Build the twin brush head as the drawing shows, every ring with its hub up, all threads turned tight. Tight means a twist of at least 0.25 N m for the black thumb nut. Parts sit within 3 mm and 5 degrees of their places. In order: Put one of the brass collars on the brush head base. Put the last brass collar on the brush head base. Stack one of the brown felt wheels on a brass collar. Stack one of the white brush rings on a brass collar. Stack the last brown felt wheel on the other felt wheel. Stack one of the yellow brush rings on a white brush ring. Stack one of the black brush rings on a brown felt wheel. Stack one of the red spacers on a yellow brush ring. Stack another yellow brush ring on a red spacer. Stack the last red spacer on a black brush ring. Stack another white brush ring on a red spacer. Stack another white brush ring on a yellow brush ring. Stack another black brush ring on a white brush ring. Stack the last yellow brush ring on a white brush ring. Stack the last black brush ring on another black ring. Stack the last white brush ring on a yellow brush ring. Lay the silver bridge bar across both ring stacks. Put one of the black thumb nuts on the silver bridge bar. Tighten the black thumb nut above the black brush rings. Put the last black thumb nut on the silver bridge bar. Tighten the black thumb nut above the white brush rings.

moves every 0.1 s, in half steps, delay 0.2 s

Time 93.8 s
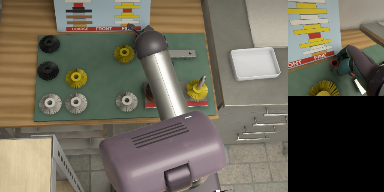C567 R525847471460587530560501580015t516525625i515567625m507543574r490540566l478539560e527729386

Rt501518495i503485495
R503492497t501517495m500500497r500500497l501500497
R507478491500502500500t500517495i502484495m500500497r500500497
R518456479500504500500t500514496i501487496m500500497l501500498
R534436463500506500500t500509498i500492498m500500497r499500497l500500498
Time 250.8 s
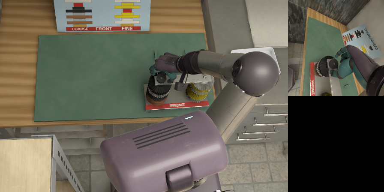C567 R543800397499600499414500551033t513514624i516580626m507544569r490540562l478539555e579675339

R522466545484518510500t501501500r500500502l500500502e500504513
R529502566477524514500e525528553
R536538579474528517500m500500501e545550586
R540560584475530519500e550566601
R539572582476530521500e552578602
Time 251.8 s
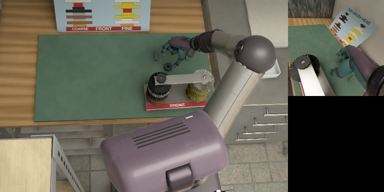C567 R554810423473593476435500576030t515516625i515578626m507543574r490540566l478539559e587691360

R521606543490518514500e539610556
R514596527493514511500
R507574514
R504552505
R503528501
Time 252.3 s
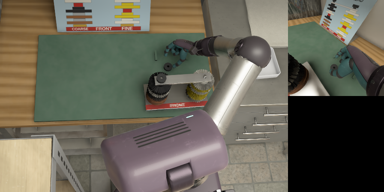C567 R558832433458587473446501584030t515516625i515578626m507543574r490540566l478539559e596715375

R500514500
hold
hold
hold
hold
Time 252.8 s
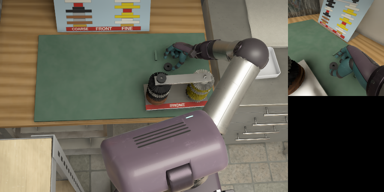C567 R559838434458587473447501585030t515516625i515578626m507543574r490540566l478539559e598721377

hold
R499498496
hold
hold
R499498498
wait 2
R499508498
R499518498
R499532498
R499540498
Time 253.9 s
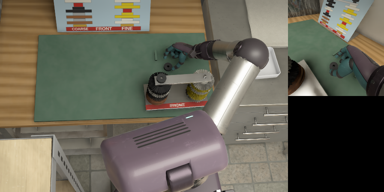C567 R558838434458587473447501585030t515516625i515578626m507543574r490540566l478539559e598721377

R499538498
R499530498
R499518496e510522503
Re508512499
hold
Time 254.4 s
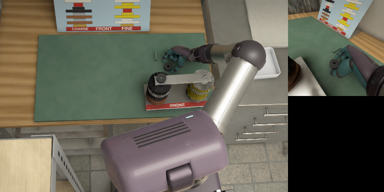C567 R558846434458587473447501585030t515516625i515578626m507543574r490540566l478539559e599727379

hold
hold
Rt500506500i500493500
Rt500512500i500487500
Rt500512500i500488500
Rt500503499i500495499l501500500
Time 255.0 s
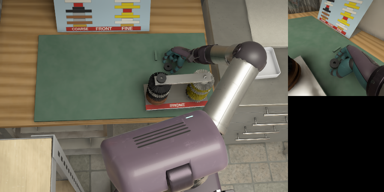C567 R558846434458587473447501585025t515519625i515574626m507543574r490540566l478539559e600728379

Rt501507498i502492497m500500498r500501499l501500499
Rt501512497i502487496m500500497r500500497l501500497
R499496498t501515497i502487497m500500497
R499484498i501487497m500500497r500500497l501500497
R501464497m500500497r500500497
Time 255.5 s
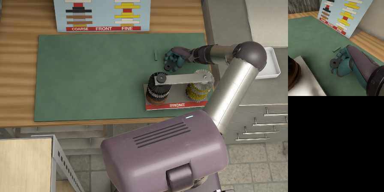C567 R558846434458587473447501585018t515523624i515568625m507543572r490540564l479539557e600728379

R503436497i502486497m500500497l500500498
R504410494500502500500m500500497r500500497l500500498
R511388488500504500500e490408459
R517374481500508500500i501486496m500500497r500501497l500501498
R529370473500512500500
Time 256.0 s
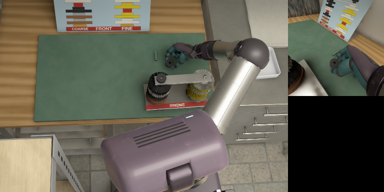C567 R559835433458587474448500585018t515523624i516568626m507543567r490540560l479539554e598721377

R537370466501516502500t502515496m500500497l500501498
R550378455501520502500e489400415
R561388445500524500500m500501498r500501499l500501499e493408405
R574402434498530501500
R584416424498534501500
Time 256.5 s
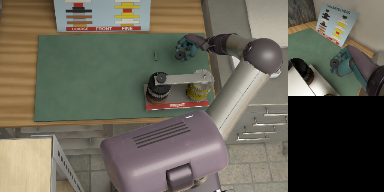C567 R566809427455587479458500591018t515524624i515568625m507543564r490540557l478541551e595698363

R592430417498538501500t501514497m500501500r500502499
R593444415500540500500
R588468419500538500500
R577490429500534500500
R553512452498522501500e515496469
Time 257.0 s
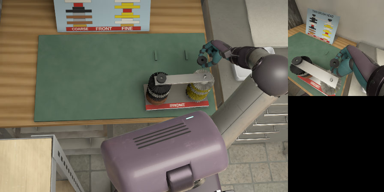C567 R584793411451587492483500599019t515524624i515568625m507545563r490543556l478541551e592682342

R531522472498512501500e521506488
R511520490
R502512495500502500500
hold
hold
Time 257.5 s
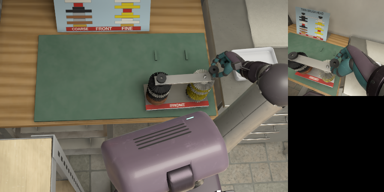C567 R593795404450586498496501600019t515524624i515568625m507545563r490543556l478541551e594680335

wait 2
R497500497
R492500494
R487502494
R487500494
R487500494
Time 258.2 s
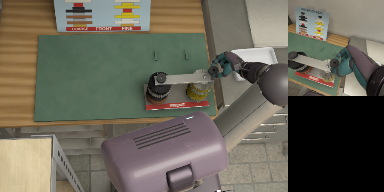C567 R593795404450587498497500600019t515524624i515568625m507545563r490543556l478541551e595680335

R487500494
R487502494
R485502494
R487502494
R487500492
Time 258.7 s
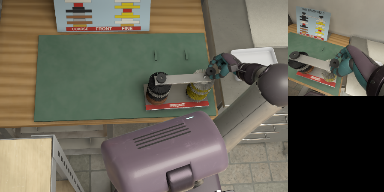C567 R590796403450587498497500600019t515524624i515568625m507545563r490543556l478541551e594680335

R487500492
R487502494
R490504495
R492506496
R494508496
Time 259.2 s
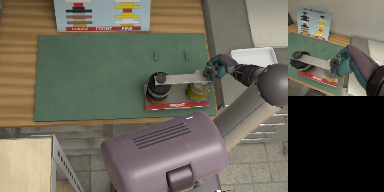C567 R588796402450587498497500600019t515524624i515568625m507545563r490543556l478541551e593679334

R497506497
R499506498
R499504498
R499506498
R499508498
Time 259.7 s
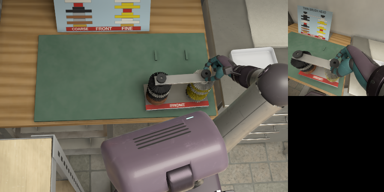C567 R587798401450587498497500600019t515524624i515568625m507545563r490543556l478541551e594680335

R499510498
R499510498t500514497r499500500
R499508498
hold
R499498498
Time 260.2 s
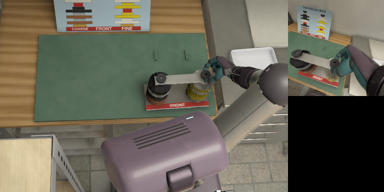C567 R587800401450587498497500600019t515523624i515568625m507545563r490543556l478541551e595681336

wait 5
Ri502487497
Rt500507499i501494499
R501498497t500499500i500501500
R501496497t500498500i500502500
R499496498t500496500i500504500
R499496498501496497500t500489500i500512500m500499503r500499502l500499502
R497498499501490496500t500487500i500514500m500499506r500499504l500499503
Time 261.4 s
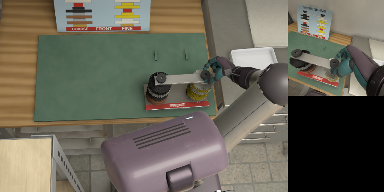C567 R587800401450587498497500600022t515521624i514571625m507545563r490543556l478541551e595681336

R496498501501482491500m500500506r501497505l501497504
R494498502502474487500m499500506r500499506l501499505
R492498503502468482500m499499505
R492498501505464479500m500499504r500501503l500501503
R492498503505460479500r500500502l500500502
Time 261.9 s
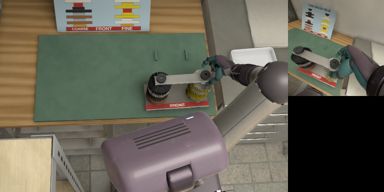C567 R586800401456589493485500599042t515508624i514585625m506544571r490540563l478539557e594681337

R492498501508460480500r500500502
R492498501508460480500
R494498500510460480500l501500501
R494498500510460480500r500499501e496498501
R493498498512460481500
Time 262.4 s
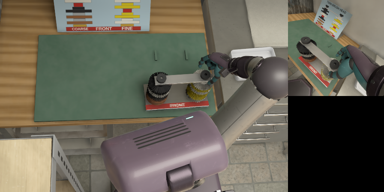C567 R585800402472595487458500591042t515508624i514585625m507543574r490541566l478539559e591680339

R493498498513460483500
R493500498514460485500
R493500498516460484500
R493500498516460486500
R493498498514464487500
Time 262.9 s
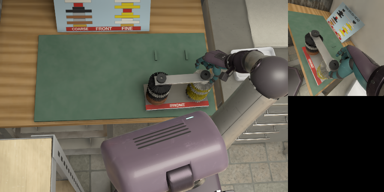C567 R585800402489599490433500574042t515508624i514585625m507543574r490540567l479539560e590680339

R494498496513468489500
R497500497510476492500
R494500496507482495500
R473500490
R451500487
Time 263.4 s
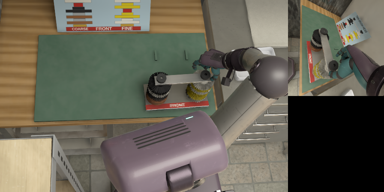C567 R584800402499600499417500556042t515508624i514585625m507543574r490540567l479539560e590680339

R437500496e483492495
R439498515502500499500t501502500e487498506
R458498538t501507500e496506518
R481498555t499510501
R513500557t496510501
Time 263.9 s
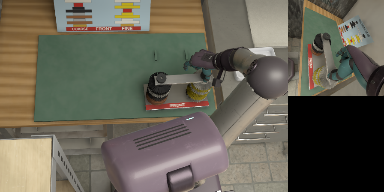C567 R575800402500600500416500554048t518501624i514585625m507543574r490540567l479539560e588679339

R541502545t491507500
R558502516t489501499
R561502487t491495499
R545500459t494491500
R522500442t499488500
